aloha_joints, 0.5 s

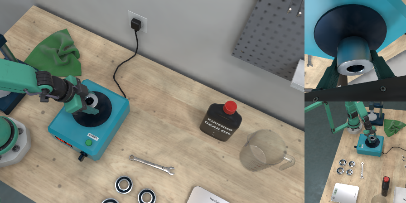R joints -1 -10 146 14 0, 338 5 145, 50 1 -87, -1 100 0, 58. Camera 380 -448 1017, 16 41 -90, 96 -29 4
[-0.014, -0.170, 2.544, 0.244, 0.002, 0.52]

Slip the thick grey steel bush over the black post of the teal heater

[-0.015, -0.137, 2.562, 0.193, 0.002, 0.43]
